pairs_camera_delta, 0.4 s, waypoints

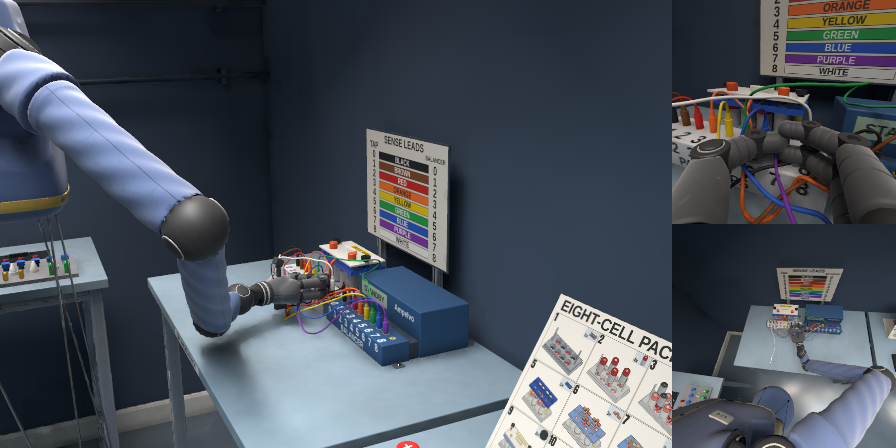R -36 150 1864, 76 -12 63, 65 17 -74, 0, tips 0 -8 159, 15 2 160, -15 3 161. Base. Camera 690, -2 -97 -25

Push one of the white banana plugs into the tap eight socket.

position x=-12 y=+7 z=-13 rotation rx=+0.2 ry=+0.2 rz=+0.3 grip=+1 thumb thumb_x=+0 thumb_y=+4 thumb_z=-2 index index_x=+0 index_y=-2 index_z=-1 middle middle_x=+0 middle_y=-4 middle_z=-2 | base forward=+0 left=+0 turn_left=+0.0
